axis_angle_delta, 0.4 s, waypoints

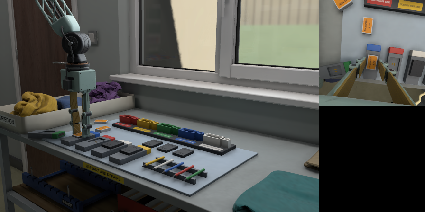R 366 -598 53, 0 0 -100, 0 -100 0, 50. Base. Camera -406 -1681 439, 74 64 -22, 66 -75 0

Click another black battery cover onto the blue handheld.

position: 1.7 -3.7 2.2; rotation: 0.32 -0.14 -0.94 0.5; gripper: 6.0
